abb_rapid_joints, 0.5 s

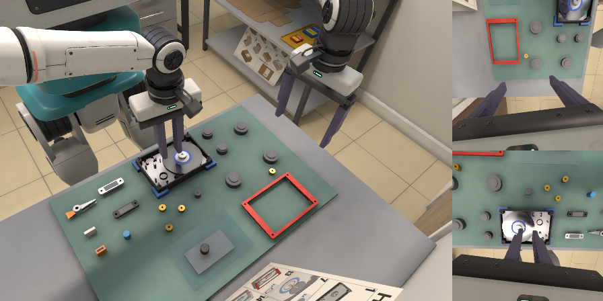R joints 102 9 -108 101 -81 72 -81, 381 17 67, 0 0 -100, -18 -98 0, 24. L joints 99 40 -97 78 97 -90 -48, 548 254 137, 0 0 -100, -100 -7 0, 112. Torso joints 349. Base. Camera 767 -223 634, -42 46 -78, 66 75 9
T_ROB_R: MoveAbsJ [102.5,8.8,-108.0,100.8,-80.5,72.0,-81.2], vmax, fine, tool0;
T_ROB_R: g_MoveTo 23.9;
T_ROB_L: MoveAbsJ [99.2,39.5,-97.0,77.9,97.2,-90.3,-47.9], vmax, fine, tool0;
T_ROB_L: g_MoveTo 111.5;
Set_torso [348.8];
Set_base [0.0,0.0,0.0];

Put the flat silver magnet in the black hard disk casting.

T_ROB_R: MoveAbsJ [106.2,29.6,-112.6,120.8,-84.6,70.6,-88.2], vmax, fine, tool0;
T_ROB_R: g_MoveTo 68.2;
T_ROB_L: MoveAbsJ [99.3,39.5,-97.0,77.9,97.2,-90.4,-48.0], vmax, fine, tool0;
Set_base [-0.2,0.0,0.0];
